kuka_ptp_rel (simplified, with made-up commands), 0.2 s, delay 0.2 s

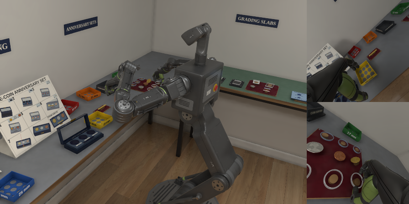R joints 42 65 -49 96 -134 59 -135, 533 -409 19, 1 0 -100, 97 -23 1, 25, tips 17 19 107, 17 73 108, 6 44 70, -10 40 62, -21 39 56. L joints 58 76 -37 138 69 -90 55, 382 279 202, -1 0 -100, -100 0 1, 77, tips 15 -1 125, 24 -93 125, 6 -93 125, -10 -40 66, -22 -39 60. Torso joints 422. Base. Camera -624 1451 944, 48 -75 -45, -82 -56 6

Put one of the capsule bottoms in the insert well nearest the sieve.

R: PTP_REL {A1 0.34, A2 0.13, A3 0.12, A4 0.29, A5 0.29, A6 0.50, A7 -0.10}
R: GRIP(9.5)
R: SET_middle({middle_x 0.0, middle_y 0.0, middle_z -1.7})
R: SET_ring({ring_x 0.1, ring_y 0.9, ring_z -1.1})
L: GRIP(76.3)
